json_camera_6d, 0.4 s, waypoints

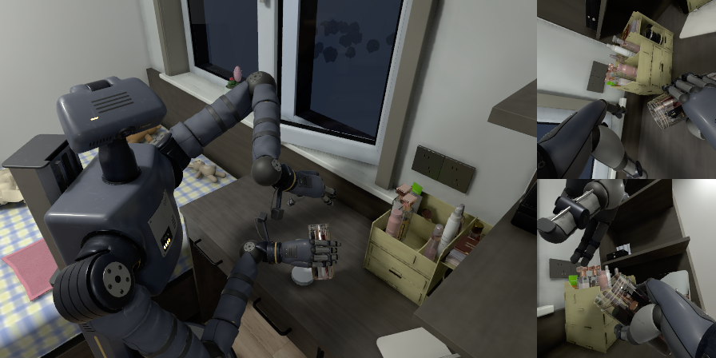R 172 194 1030, 88 9 47, 48 -19 -86, 35, tips 15 22 125, 21 81 127, 4 63 125, -13 78 122, -27 82 109. L 120 64 1024, 11 40 91, -99 8 8, 96, tips 15 12 123, 24 -105 125, 6 -103 126, -10 -41 66, -22 -40 59. Base. Camera 880, 0 -82 -57
{"right": {"position": [0.172, 0.194, 1.030], "rotation": [-0.012, -0.979, 0.205, 0.481, -0.185, -0.857], "gripper": 0.035, "thumb": [0.015, 0.022, 0.125], "index": [0.021, 0.081, 0.127], "middle": [0.004, 0.063, 0.125], "ring": [-0.013, 0.078, 0.122], "little": [-0.027, 0.082, 0.109]}, "left": {"position": [0.120, 0.064, 1.024], "rotation": [0.039, 0.914, -0.403, -0.994, 0.078, 0.081], "gripper": 0.096, "thumb": [0.015, 0.012, 0.123], "index": [0.024, -0.105, 0.125], "middle": [0.006, -0.103, 0.126], "ring": [-0.010, -0.041, 0.066], "little": [-0.022, -0.040, 0.059]}, "base": [0.000, 0.000, 0.000]}

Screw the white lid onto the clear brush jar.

{"right": {"position": [0.169, 0.210, 1.007], "rotation": [0.016, -0.990, 0.138, 0.505, -0.111, -0.856], "gripper": 0.021, "thumb": [0.014, 0.054, 0.117], "index": [0.020, 0.071, 0.127], "middle": [0.005, 0.053, 0.121], "ring": [-0.013, 0.073, 0.121], "little": [-0.026, 0.075, 0.110]}, "left": {"position": [0.119, 0.084, 1.027], "rotation": [0.086, 0.882, -0.463, -0.994, 0.108, 0.023], "gripper": 0.088, "thumb": [0.015, 0.005, 0.125], "index": [0.024, -0.100, 0.126], "middle": [0.006, -0.100, 0.125], "ring": [-0.010, -0.041, 0.066], "little": [-0.021, -0.040, 0.059]}, "base": [0.000, 0.000, 0.000]}
